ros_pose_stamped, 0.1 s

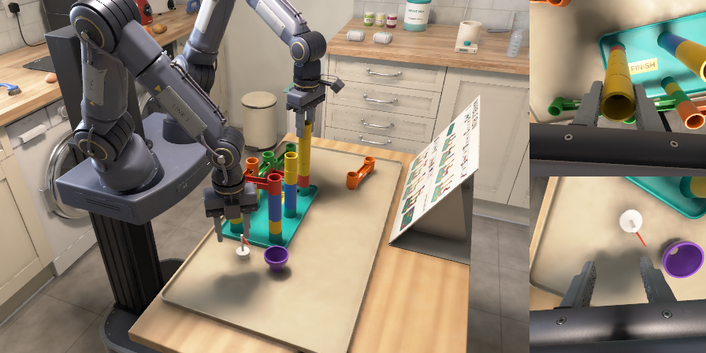R 402 -235 112, 0 0 -100, 84 55 0, 49. L 456 110 219, 0 0 -100, -30 -96 0, 33. Base. Camera 772 -901 761, -33 77 -55, 92 39 -2
right_pose: {position: {x: 0.4017, y: -0.2348, z: 0.1121}, orientation: {x: -0.476, y: -0.879, z: -0.002, w: 0.001}}
right_gripper: {position: 0.0492}
left_pose: {position: {x: 0.4560, y: 0.1100, z: 0.2187}, orientation: {x: 0.989, y: -0.150, z: -0.001, w: 0.001}}
left_gripper: {position: 0.0330}
base: {forward: 0.0000, left: 0.0000, turn_left: 0.000}

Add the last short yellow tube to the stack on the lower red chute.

right_pose: {position: {x: 0.4016, y: -0.2347, z: 0.1125}, orientation: {x: -0.476, y: -0.879, z: -0.002, w: 0.001}}
left_pose: {position: {x: 0.4560, y: 0.1096, z: 0.2169}, orientation: {x: 0.989, y: -0.150, z: 0.000, w: 0.001}}
left_gripper: {position: 0.0463}
base: {forward: 0.0000, left: 0.0002, turn_left: 0.000}
